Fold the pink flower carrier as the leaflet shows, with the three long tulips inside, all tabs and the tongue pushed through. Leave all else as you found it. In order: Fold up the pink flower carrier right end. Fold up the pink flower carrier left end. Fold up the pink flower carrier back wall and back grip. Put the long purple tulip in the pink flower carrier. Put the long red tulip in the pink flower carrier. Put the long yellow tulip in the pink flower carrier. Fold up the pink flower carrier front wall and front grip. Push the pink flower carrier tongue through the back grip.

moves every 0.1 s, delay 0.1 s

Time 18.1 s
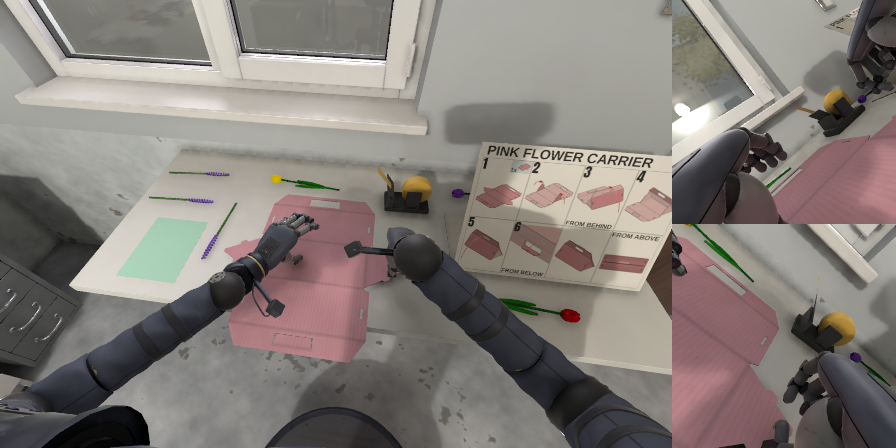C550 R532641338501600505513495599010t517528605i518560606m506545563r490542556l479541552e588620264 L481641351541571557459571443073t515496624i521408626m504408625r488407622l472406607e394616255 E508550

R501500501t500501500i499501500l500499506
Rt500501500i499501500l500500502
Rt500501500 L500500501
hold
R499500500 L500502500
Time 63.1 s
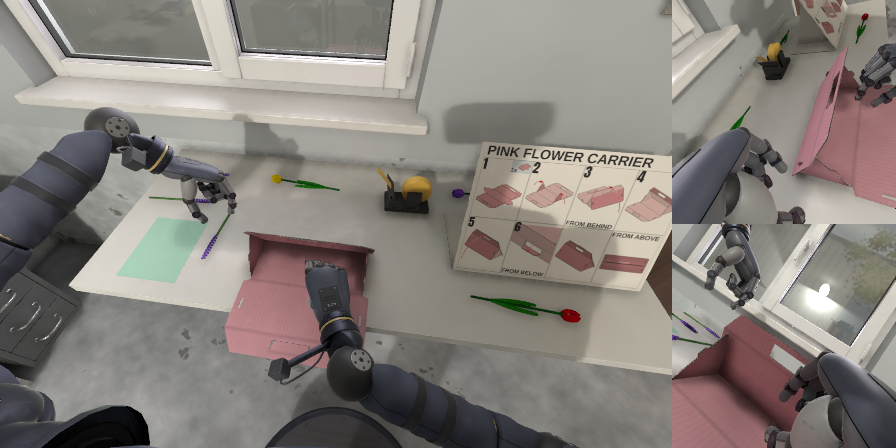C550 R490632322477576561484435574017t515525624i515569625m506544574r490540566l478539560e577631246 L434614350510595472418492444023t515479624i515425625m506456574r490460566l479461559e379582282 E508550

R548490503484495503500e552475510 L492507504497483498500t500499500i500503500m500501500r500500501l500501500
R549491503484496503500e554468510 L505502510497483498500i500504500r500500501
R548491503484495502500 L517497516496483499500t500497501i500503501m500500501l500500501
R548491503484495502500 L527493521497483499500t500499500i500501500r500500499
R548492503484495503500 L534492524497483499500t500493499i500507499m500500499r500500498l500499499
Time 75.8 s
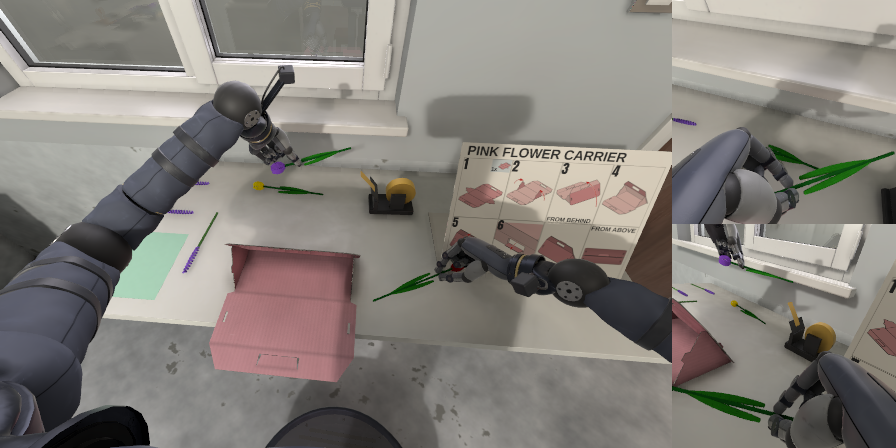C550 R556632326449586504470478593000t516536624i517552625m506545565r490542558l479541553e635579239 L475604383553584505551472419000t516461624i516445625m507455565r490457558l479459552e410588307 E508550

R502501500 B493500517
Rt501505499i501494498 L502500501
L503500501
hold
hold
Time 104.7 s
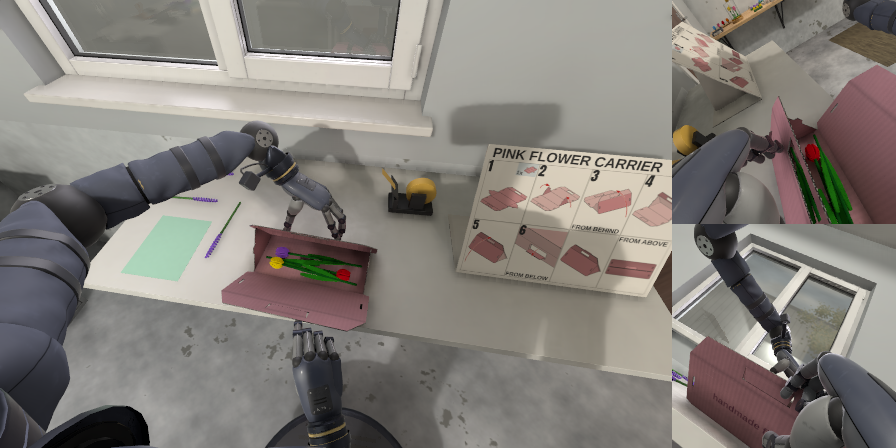C550 R484633295477538589490408537024t515519624i515574625m507543574r490540566l479539560e577633229 L487625347496598481401500516096t514513623i521395624m504394625r488393622l472396602e406574311 E508550

R500478532500504500500
R500481533500504500500 Lt503499500
R499485534500504500500
R499489534500504500500 Li499500500
R499494533501505500500
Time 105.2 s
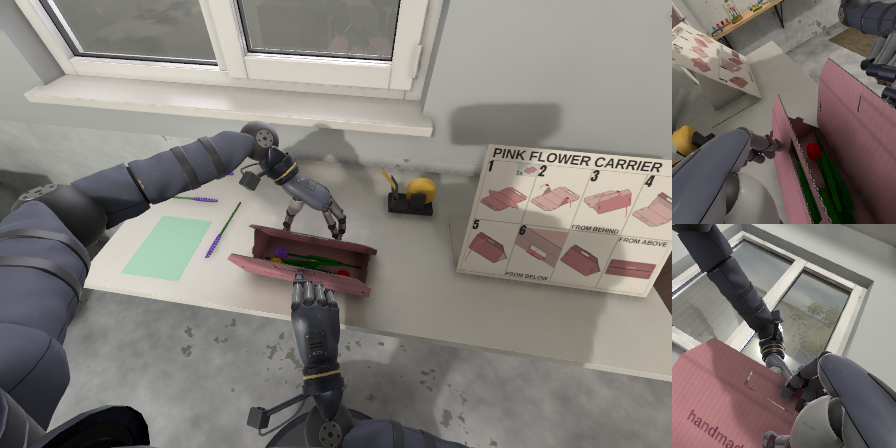C550 R484622313483538591493407537024t515519624i515574626m507543574r490540566l479539560e572633238 L487625347496598481401499516096t515513622i522394624m504394625r488393622l472396602e406574311 E508550

R499497531502505500500 Lt501498500
R499499529502505500500 Lt501497500
R499501526502504500500i500501499 Lt501497501
R500504521504502501500 Lt502497501
R502506516505501501500
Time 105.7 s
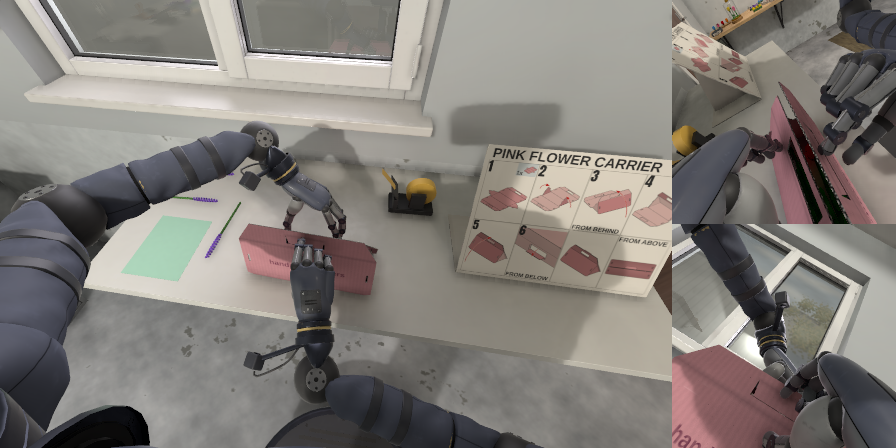C550 R483620330491535593497406535024t515519624i515574626m507543574r490540566l479539560e564633246 L487625347496598481401499516096t516511622i521394624m504394625r488393622l472396602e406574311 E508550

R503506513504500500500 Lt501498500
R503506512504500500500 Li501501500
R503508512504500500500t500503499i500499500 L500502497
R503508511504500500500t500507499i500494500m500500498r500500498l500500498 L499503495t505498501
R503509511503500500500m500500497r500500497 L499504493t507498501i504501501
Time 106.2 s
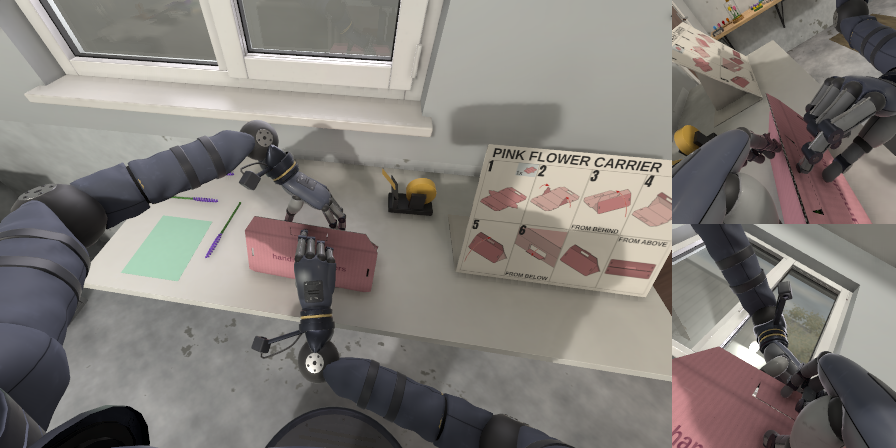C550 R484623336492526596498403526023t515521624i515576625m507543574r490540566l479539560e563631252 L487625347497598482401500516096t512509622i518393623m504394625r488393622l472396602e406574311 E508550

R503509512503500500500m500500497l500500497 L499505493t509498501i504502501
R502504510t500503500i501494499m500500497r500500497 L499507492
Rt500493502i500504501m500500502r500500502l500500502 L499507491t512498501i505502501
Rt499490502r500500502l500500502 L498508491t513498501i506502501
Rt499488502i499506501m500500502r500501503 Lt515498501
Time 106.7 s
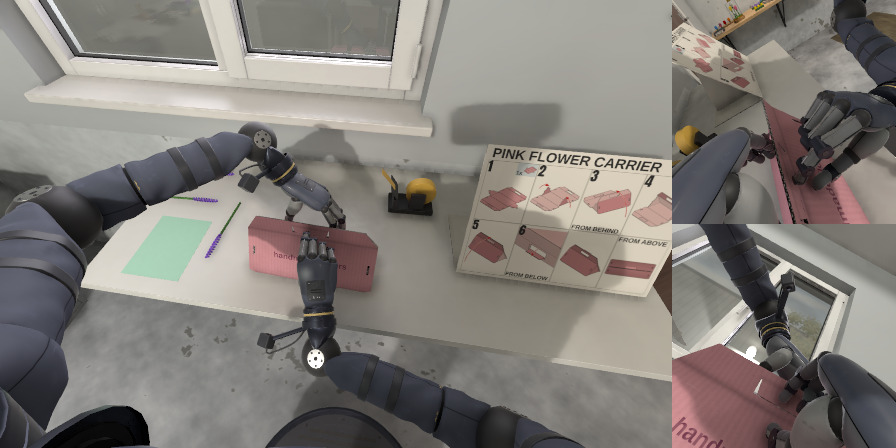C550 R485625339491523597498403522013t516528623i516568625m507543571r490540562l479539557e563631253 L486625346497598483401500515096t509509622i517393623m504394625r488393622l472396602e405574311 E508550

R502502506501501500500t499487502i499505500m500500502r500500502l500500501 L499508492t516499501
Rt499486502i499506500 Lt517499501i507503501
Rt498485502 Lt518499501i508503501
R501503505500500500500t498484502i499505500 Li508504501
Rt498484502 Lt518498501i509505502
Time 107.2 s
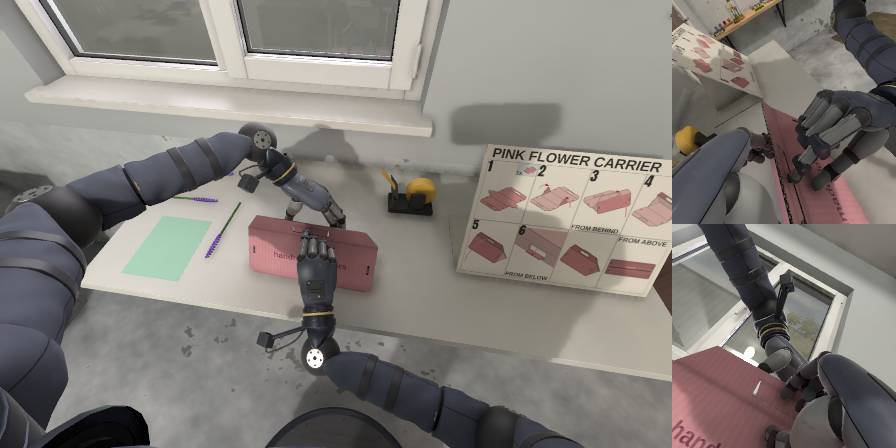C550 R485625339492522597498402522018t516525623i515573625m507543574r490540566l478539559e563631254 L486625347497598483401500515096t510510622i517394623m504394625r488393622l472396602e405574311 E508550

Rt498483501 Lt517498501i509508503
R502504505t498483501 Lt516498501i509509503
Rt498482501i500503501 Lt515499500i509511503
Rt498482501i500503501 Li509512503
Rt498481501 L498507493t514498500i508514504
L498505495i508514504
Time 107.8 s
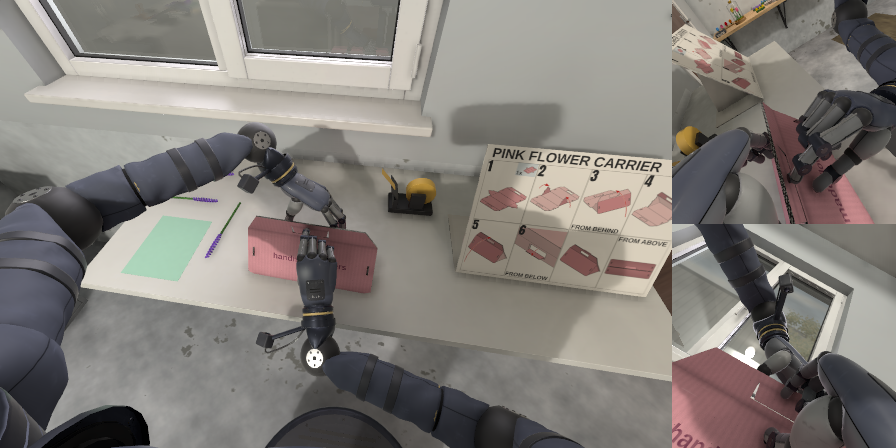C550 R484624339491522597499402522021t516523624i515574625m507543574r490540566l478539559e563631254 L487625347498598482401501515096t514511622i520395624m504394625r488393622l472396602e405574310 E508550

R502503505t498477500i500507500 L499504498
R501501502t498475500i500508500 L500503500t512498500
R500499498t497475500 L500501502t509498501
R500499496t497479499 L499500503
R500497496500501499500t499503500i500493500 L499499504500502501500t503498500
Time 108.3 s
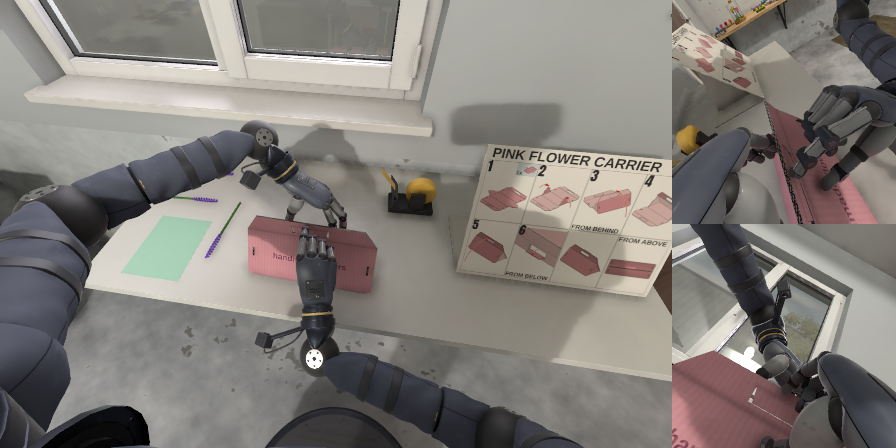C550 R484623338492522597499402522036t516511625i515581625m507543574r490540566l478539559e563631253 L487625348498598481401500515096t521510623i525401626m504394625r488393622l472396602e407574311 E508550

R499494498501503500500t500508499i500489500 L501498505t499499500i500505501
R499491500502506500500 L501498505i498502500
R500491501502507500500t500510500e490499503 Lt494503500i497499499
R500491500502506500500t500511500 Lt493503500i496490498
R499491500502506500500t500506500 Lt494503500i496487497
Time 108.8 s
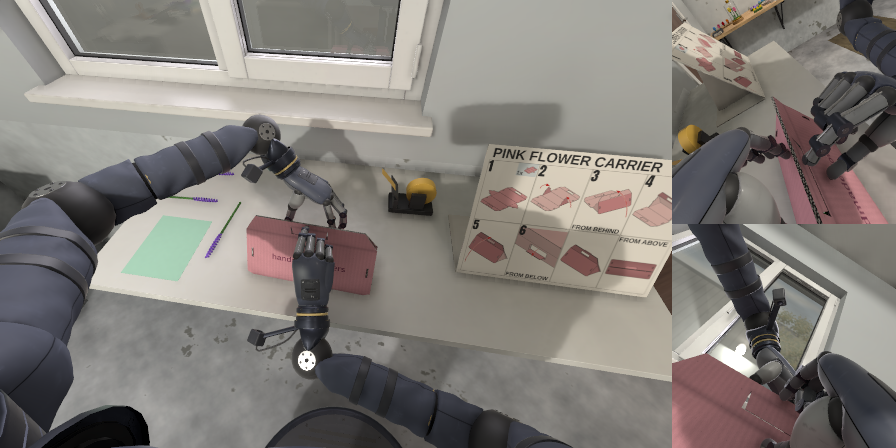C550 R485620337499520598500402520029t515513624i515571625m507543574r490540566l478539559e560631253 L487624350497598481401500517093t521509623i525408627m504394625r488393622l472396602e409574313 E508550

R500492501502505500500t501506499i501490498m500500499r500500499l501500499 L501500500i497489497
Rt500501500i500499500m499500500r499500500l501500500
R500499500500501500500t500505499i500495499r500500499
Rt501516497i501488497m500500498r500501498l500500498
Rt500501500i500503500m500501500r500500501l500500501
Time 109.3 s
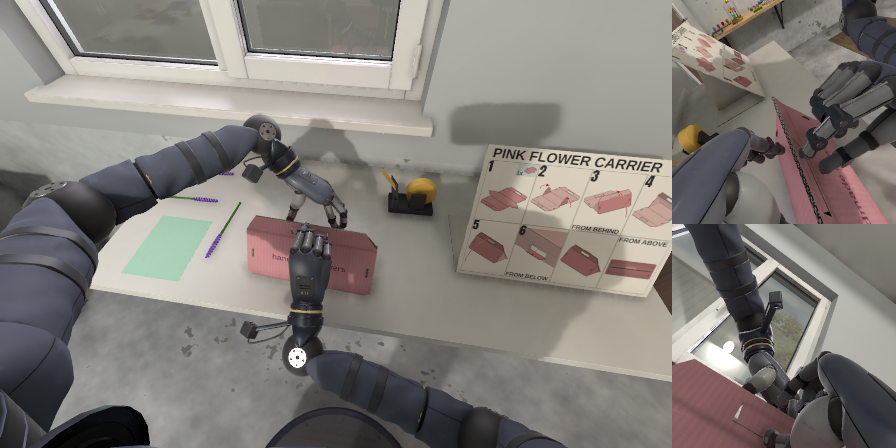C550 R485616337506518598501402518018t515522624i515567625m506543574r490540566l479539559e556631253 L487624350496598481401500517096t515512623i521399626m504394625r488393622l472396602e409574313 E508550

R500501502i499507501r500500501l500500501 L499500499
R501500506 L498502496
R501499510t500497501m500500501 L498503493
R501500510 L498504493
R501500508 L498503494
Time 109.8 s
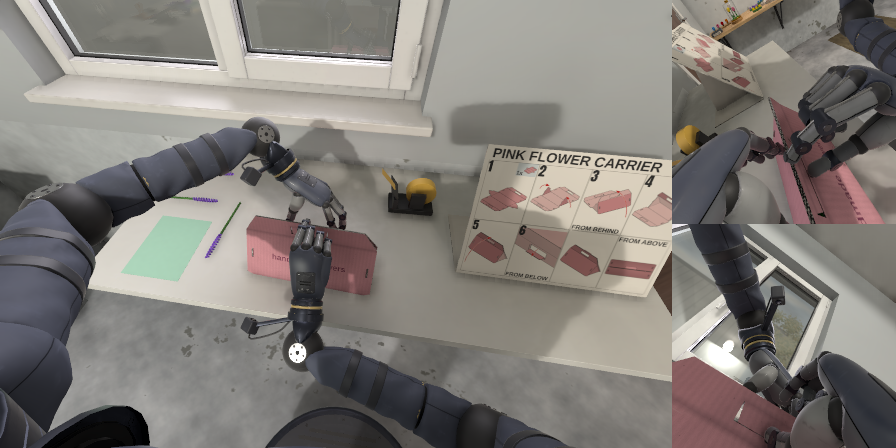C550 R485616340506518598501402518018t515524624i515570625m506544574r490540566l479539560e556631254 L487625349496598481401500517096t515512623i521399626m504394625r488393622l472396602e407574312 E508550

R502500509 L499504494i501495498
R502500510 L499505494i502494498
R503501512t500498500 L498505494t504500500
R504501513 L499505494i504493498
R504501515501501499500 Lt508500501i504493498
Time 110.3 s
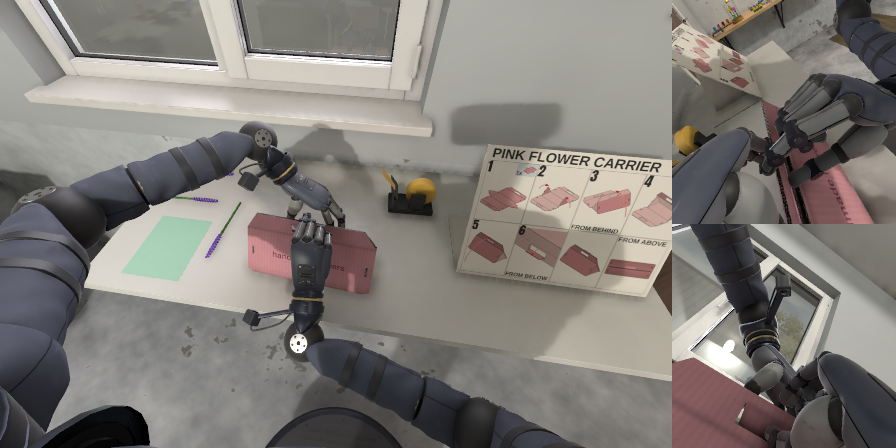C550 R485616343505518598501402518017t515525624i515570625m506544575r490540566l479539560e555630257 L486625347497598482401500516096t510512623i517397625m504394625r488393622l472396602e406575311 E508550

R504500514t500497501 L500506495t509500501i505493498
R505500515 Lt510500501
R505501516i500494500 Lt512500501i506495498
Ri501489501 Lt513500500
R504504509i501489500 Lt514500501i507496499
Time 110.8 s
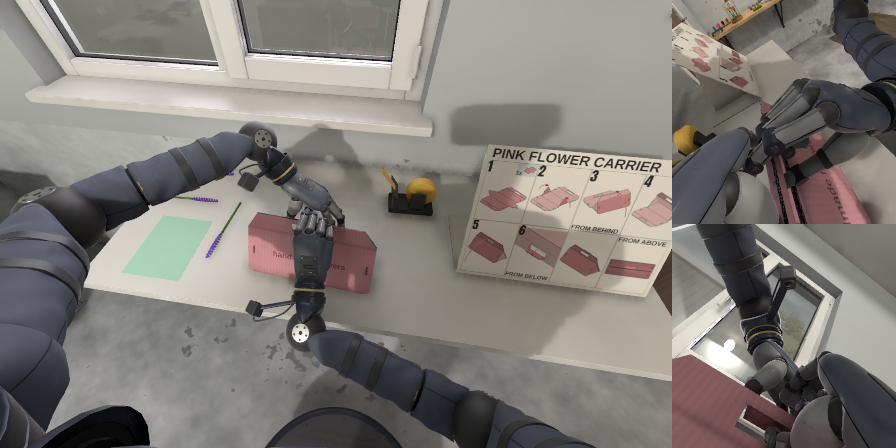C550 R486615348506518598501402518018t515524624i515569625m506544575r490540566l479539560e555629259 L486625347497598482401499516096t510512623i518394624m504394625r488393622l472396602e406575311 E508550

R504504507t500504499i500499499 Lt514500500i507496499
R503505506t501517496i501491495m500500498r500500498l500500498 L500504495t515500501i508497500
R503505506t503531490i504479489m500500497r500500497 Lt515500501i508499500
R503504506t505541481i507467481r500500497l501500497 Lt516499501i507501500
R503501505t505536482i505476485m500500497r500500497l501501497 Li507501501
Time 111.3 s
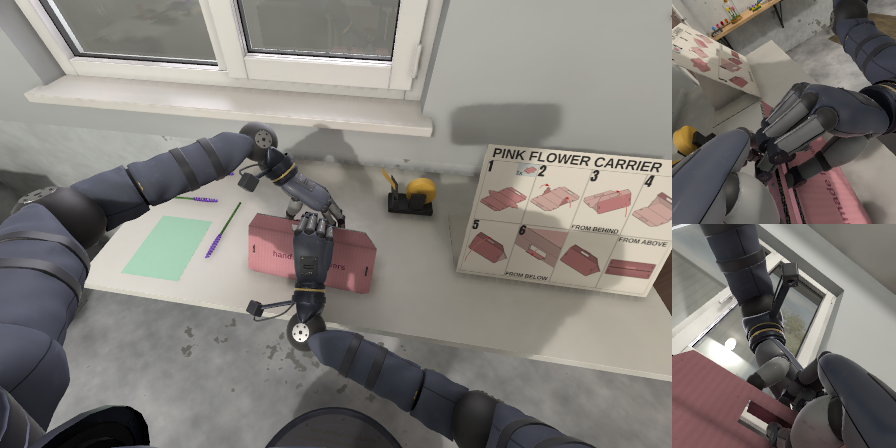C550 R486617347506519598501402519002t515531623i517552621m506544573r490540565l478539558e555629258 L486626347497598482401500516096t512513622i520390623m504394625r488393622l472396602e406575311 E508550

R503500504t504533483i504479488m500500497r500500497 Lt513499500i506502501
R503501504m500500497r500500497l500500498 Li505503501
Rm500500497r500500497l500500498 Li505504501
Ri505478486m500500497l500500498 Lt511498500
Rm500500497r500501497l500501498 Li504505502
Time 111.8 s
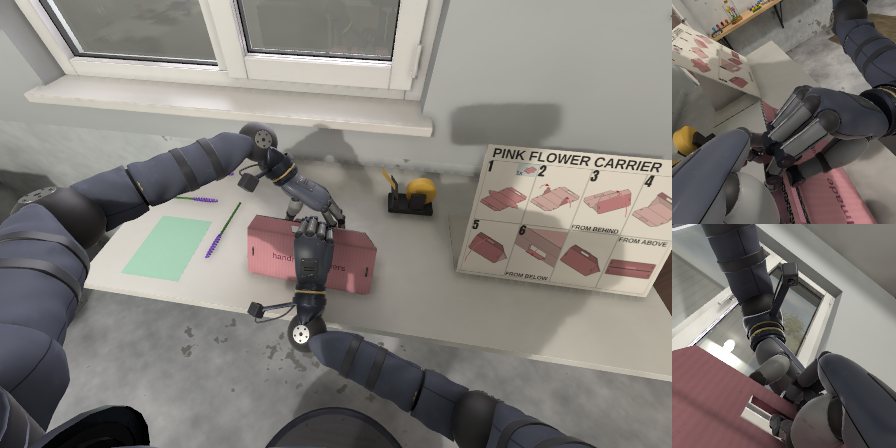C550 R486617347506518598501402518000t516537622i518547620m506544569r490540560l479540555e555629258 L486626347497598482401500516096t516514622i522391623m504394625r488393622l472396602e406575311 E508550

Lt511497501i504506502
Rm500500497l500501498 Li504507502
Rr500501498 Lt511496501i503508502
Lt510495501i503509503
Rm500501498l500501499 Lt510494501i503512504
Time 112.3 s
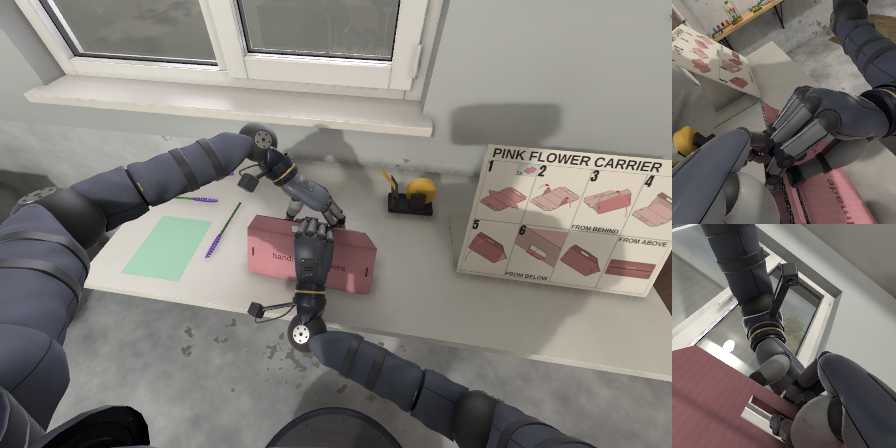C550 R486617347506518598501402518000t516537622i518547620m506544564r490541557l478541552e555629259 L486626347497598482401500516096t516514622i522392622m504394625r488393622l472396602e406575311 E508550

R502500505499501500500t502521491i503486492m500501499 L499504496i502514505
R502499504497501500500t500504499i500497499m500500501r500500501l500500501 L499502499t510493502i502515505
R501498503495500500500t500499500i500501500m500499501l500499501 L500501501i502515504
R500498502494500500500t500498500i500503501 L501500502t509496501
R500498501494500500500t500498500i499504501 L500500502t507497500
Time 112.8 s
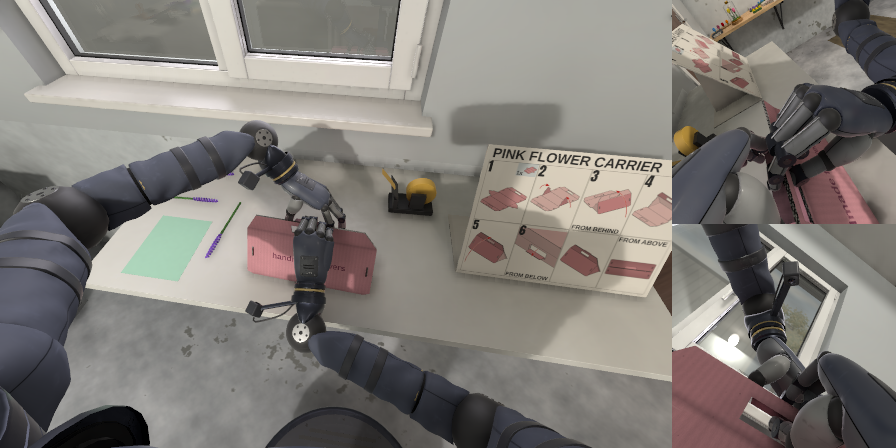C550 R486617347506524597501403524000t516534623i518548620m507544564r490542557l478541552e555629257 L486625348497598481401500517096t521511623i523403627m504394625r488393622l472396602e406575311 E508550

R499497500494500501500t500494500i499509502m500500502r500499501l501500501 L500500502t502499500i500502500
R499497499494500501500t499489501i498514504m500498504r500499502l501498503 Lt498499500i500499500
R500497500494500500500t499488502i498515504m500499507r500499506l500499503e500500501 Lt494502500i499495499
R500497501494500500500t499493501i498512503l501498503 L501498502t493503500i498489498
R500497501494500501500t500498501i499508501m500501504r500499504l501498503e501498505 L501496506t493503500i498489497
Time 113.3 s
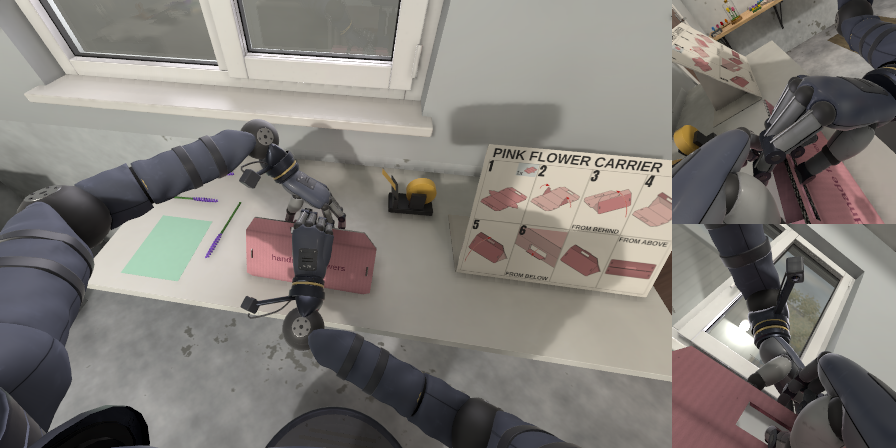C550 R486616348506535593502406535015t515523624i516564624m507543569r490540561l478540555e554630256 L486625348496598481401500517096t522510623i523404627m504394625r488393622l472396602e407575312 E508550

R500498501494500501500m500500502r500500502l501499503 L502494509t495502500
R500498502494500500500m500500502r500500502e501498506 L503494510
R499498500494500500500i500501500m500500502e502497507 L502495508
R499499496r500500502l500500501e503498505 L501497505
R499499492l500500501e503499502
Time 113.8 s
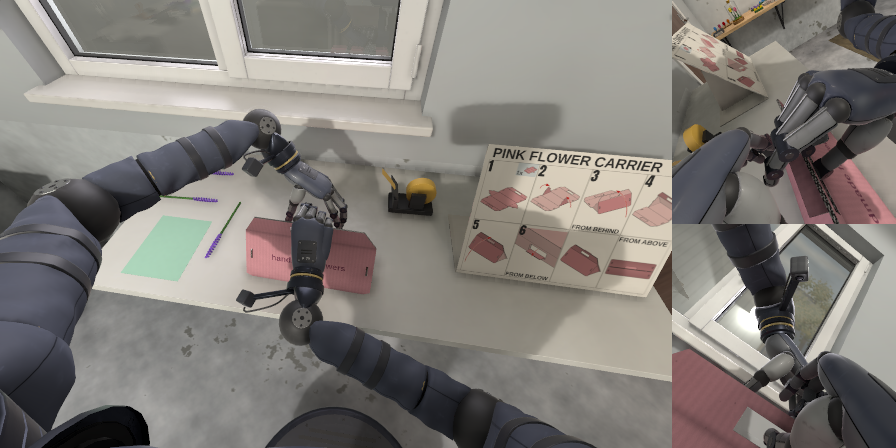C550 R485615348506545589503411545019t515522624i515570625m507543573r490540565l479539558e554629259 L487622353496598481401500517096t515512623i521395624m504394625r488393622l472396602e410574313 E508550

R498500489e502501498
R497500487l500501501
R497500485
R498500487
R499500493
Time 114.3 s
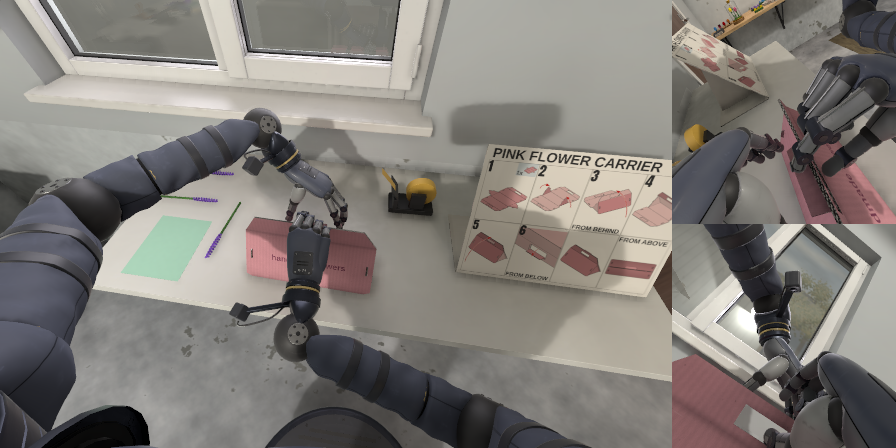C550 R484615341506545589503411545020t515522624i515570625m507543574r491540566l479539559e555630257 L487622353496598481401500517096t515512623i521395624m504394625r488393622l472396602e411573314 E508550

hold
hold
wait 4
R503502485500496500500 L492481504499496498500e491491498
R506504469499492500500t500495500i500505500 L484463509499492496500e482483495
R508505464499490500500t500493500i500507500 L481458508500490495500
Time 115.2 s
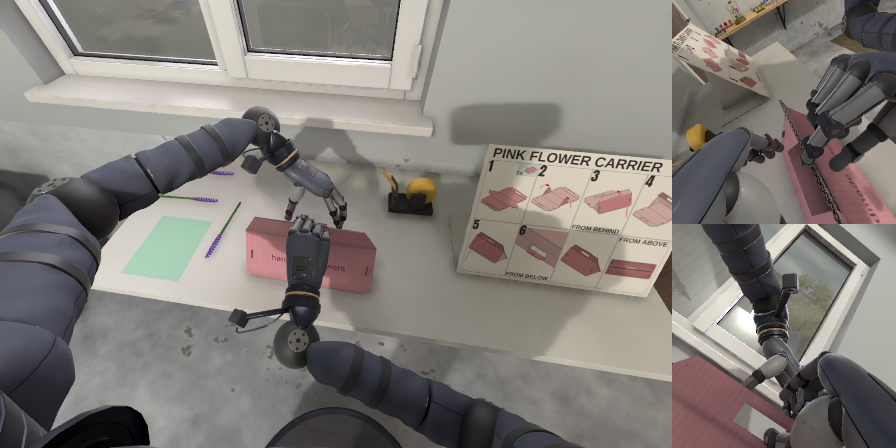C550 R484616337504545589502411545020t515522624i515570625m507543574r491540566l479539560e557631254 L486619353498598480401501514096t515512623i521395624m504394625r488393622l472396602e409572313 E508550

R510506466499491500500t500494500 L479462506500490494500
R512508468498492500500 L472470504502490492500
R513510470497492500500e533498485 L466477500504489491500
R514511470497492500500 L461482496505488491500
R516511470497492499500 L459485494506488490500
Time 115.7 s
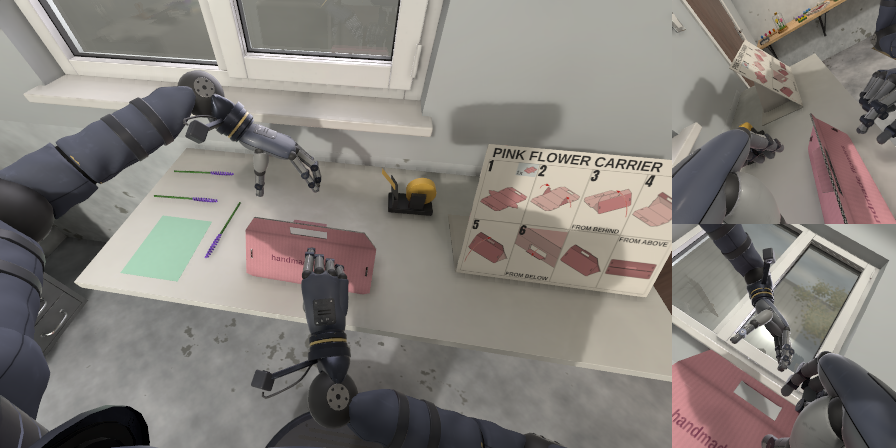C550 R490620319488549587494413548029t515516624i515577625m507543574r491540566l479539560e575631244 L472600356515598485401514495096t515512623i521395624m504394625r488393622l472396602e393566304 E508550

R517511470497492499500 L459487493507489489500e462495458
R516511473497493500500 L462489494506490491500e468492460
R509507484 L476493496504493495500
R503502495 L493498499501498498500
hold
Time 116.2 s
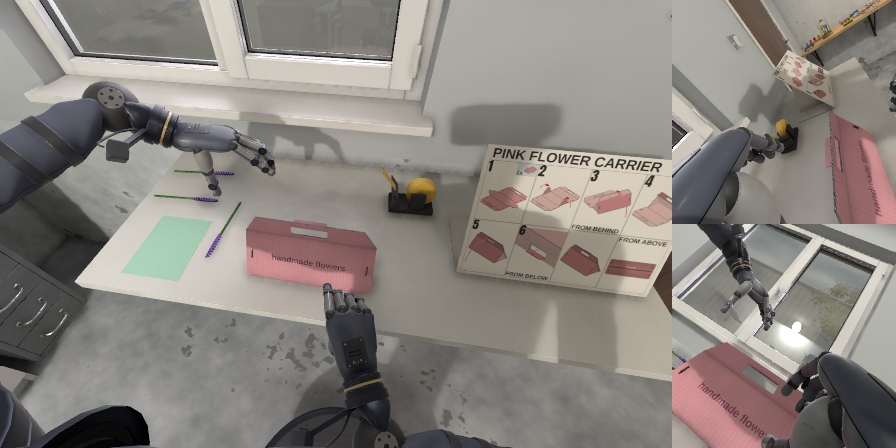C550 R497625305478553582487415551029t515516624i515577625m507543574r491540566l479539560e591628237 L453593354532595501408531478096t515512623i521395624m504394625r488393622l472396602e375564284 E508550

hold
hold
R500500500
hold
hold
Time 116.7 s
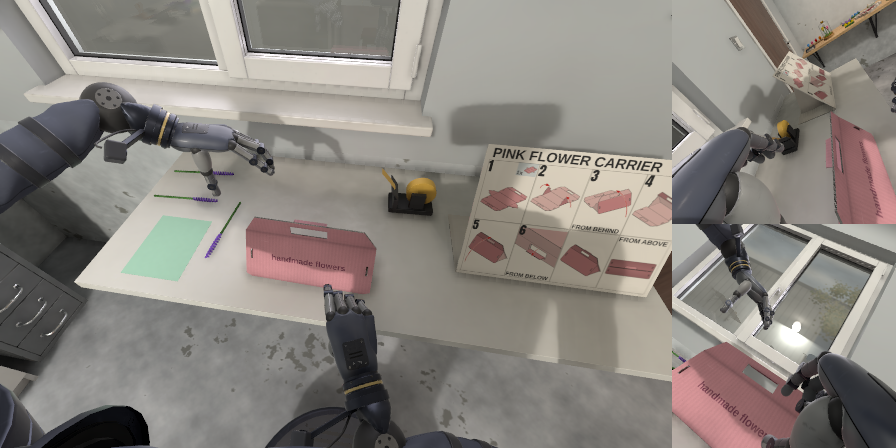C550 R497625304478553582487415551029t515516624i515577625m507543574r491540566l479539560e591628236 L453594354532595501408532479096t515512623i521395624m504394625r488393622l472396602e375564284 E508550

hold
hold
hold
hold
hold
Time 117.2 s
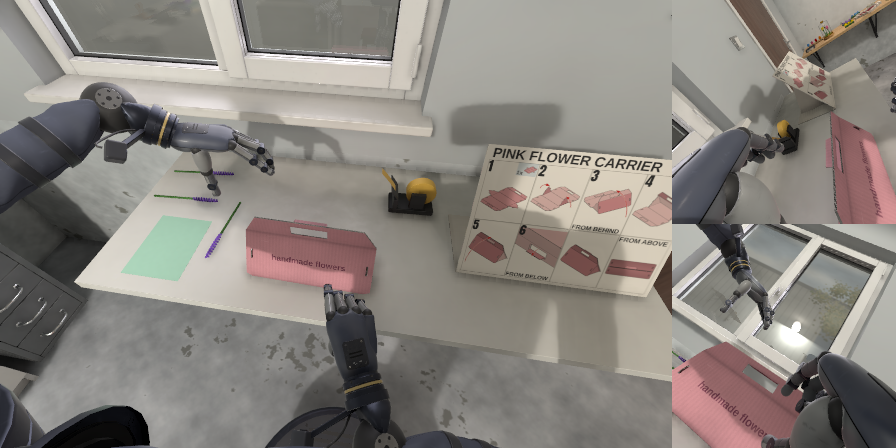C550 R497625304478553582487415551029t515516624i515577625m507543574r491540566l479539560e591628236 L453594354532595500408532478096t515512623i521395624m504394625r488393622l472396602e376564284 E508550

hold
hold
hold
hold
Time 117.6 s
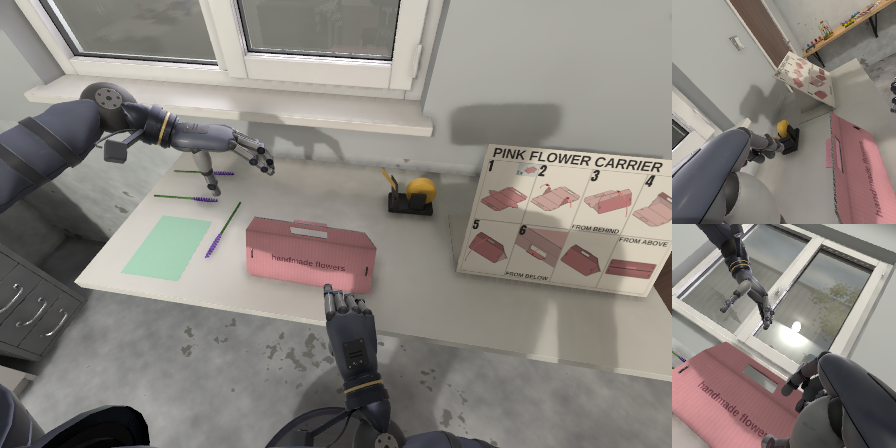C550 R497625304478553582487415551029t515516624i515577625m507543574r491540566l479539560e591627236 L453594354532595500408532479096t515512623i521395624m504394625r488393622l472396602e376564284 E508550

hold
hold
hold
hold
hold
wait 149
done
